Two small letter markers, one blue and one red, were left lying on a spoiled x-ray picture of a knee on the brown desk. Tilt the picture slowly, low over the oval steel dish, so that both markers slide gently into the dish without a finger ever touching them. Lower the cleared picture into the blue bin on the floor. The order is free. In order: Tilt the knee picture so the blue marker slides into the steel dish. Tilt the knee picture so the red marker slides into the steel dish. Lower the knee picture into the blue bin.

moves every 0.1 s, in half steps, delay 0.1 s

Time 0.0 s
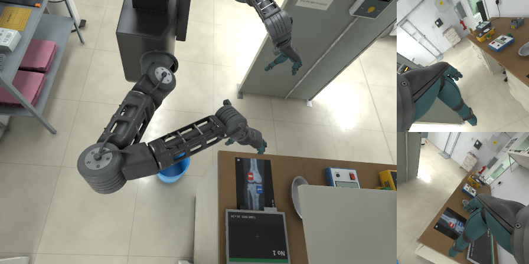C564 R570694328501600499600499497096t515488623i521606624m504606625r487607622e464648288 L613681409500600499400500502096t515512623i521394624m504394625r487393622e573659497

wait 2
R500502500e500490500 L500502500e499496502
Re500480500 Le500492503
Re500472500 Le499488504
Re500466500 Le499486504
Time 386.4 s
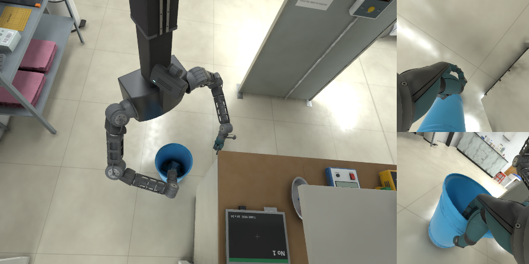C564 R510912347500600509503491600058t515507624i518581625m504580626r488584622e432841340 L595909396467541415485409461000t533422594i529390621m506460564r490463559e576838507

Ri503503500
Ri502502500
hold
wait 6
R500496500
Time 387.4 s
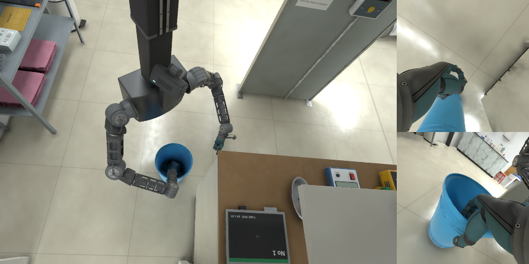C564 R510912347500600508503492600061t515509624i521584625m504584625r488585622e432841340 L595909396467541415485409461000t533422594i529390621m506460564r490463559e576838507

R500492500
R500486500
R500482500
R500474500
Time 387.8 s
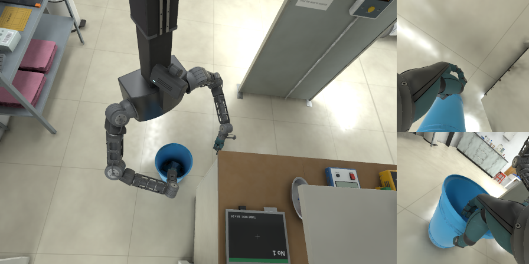C564 R510910347500600508503492600061t515509624i521584625m504584625r488585622e431841339 L595909396467541415485409461000t533422594i529390621m506460564r490463559e576838507

R500464500
R502450501
R500438500
R500428500
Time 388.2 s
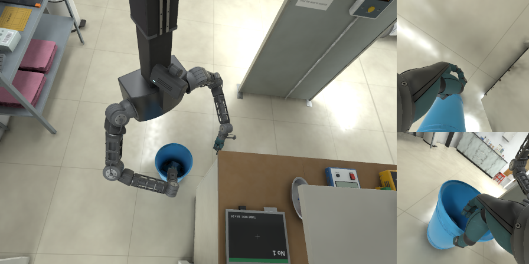C564 R510900347500600508503492600061t515509624i521584625m504584625r488585622e429839337 L595909396467541415485409461000t533422594i529390621m506460564r490463559e576838507

R500420500500498500500
R500412500
R500406500
R500402500
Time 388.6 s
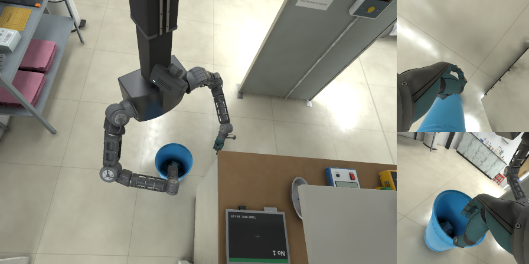C564 R510884347500600508502492600061t515509624i521584625m504584625r488585622e427836335 L595909396467541415485409461000t533422594i529390621m506460564r490463559e576838507

R498406499
R498414499
R500424500
R500436500
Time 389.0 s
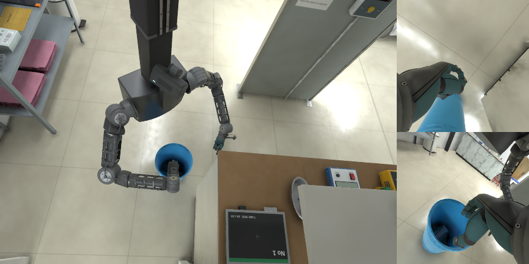C564 R510866347500600508502492600061t515509624i521584625m504584625r488585622e427831331 L595909396467541415485409461000t533422594i529390621m506460564r490463559e576838507

R500450500
R500472500
hold
hold
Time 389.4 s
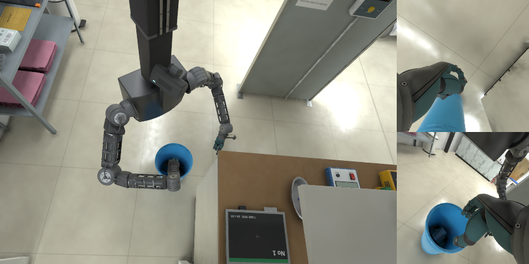C564 R510857347500600508502492600061t515509624i521584625m504584625r488585622e428829329 L595909396467541415485409461000t533422594i529390621m506460564r490463559e576838507

hold
R500500500
hold
hold
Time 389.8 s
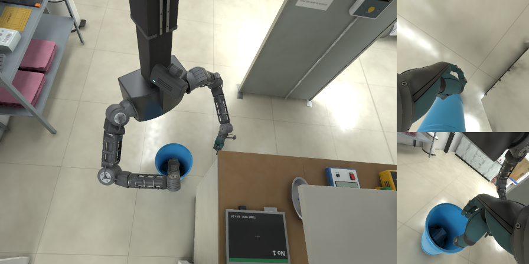C564 R510857347500600508502492600061t515509624i521584625m504584625r488585622e428829329 L595909396467541415485409461000t533422594i529390621m506460564r490463559e576838507

hold
hold
hold
hold
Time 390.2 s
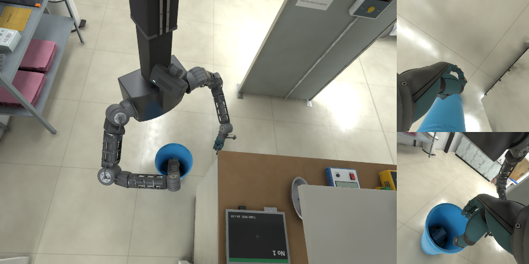C564 R510857347500600508502492600061t515509624i521584625m504584625r488585622e428829329 L595909396467541415485409461000t533422594i529390621m506460564r490463559e576838507

done
